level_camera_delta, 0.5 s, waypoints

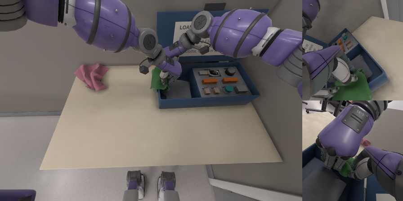R 77 405 402, 0 100 0, -100 0 0, 2, tips 16 39 125, 21 57 125, 4 55 126, -13 50 122. L 80 405 324, 0 100 6, -100 0 0, 4, tips 12 -28 125, 18 -47 124, 4 -47 126, -12 -47 122. Base. Head 0 60. Camera 1284, 0 87 50, 100 0 0

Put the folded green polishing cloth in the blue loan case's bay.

R542553500500500500498t502520493i500491497m500493497r500500500 L542553500500500500497t504481495i502510496m501505498r500500500 B500500500
